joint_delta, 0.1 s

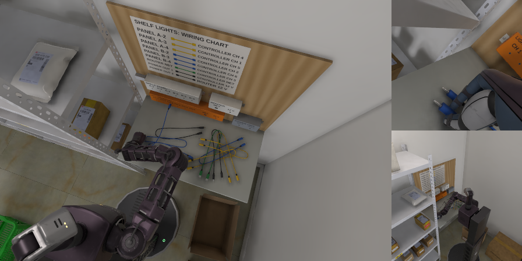R joints 84 10 -119 105 30 -69 107, 464 76 864, 7 2 -100, 97 22 7, 3, tips 12 27 105, 13 48 106, 6 37 63, -8 34 56, -18 33 50. Torso joints 694. Base. Camera 250 -314 1977, 31 10 -94, 31 -95 1

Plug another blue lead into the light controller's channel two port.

R497500497496496501501497t501510497i501491497m500500498r500500499l500500499 B500500500
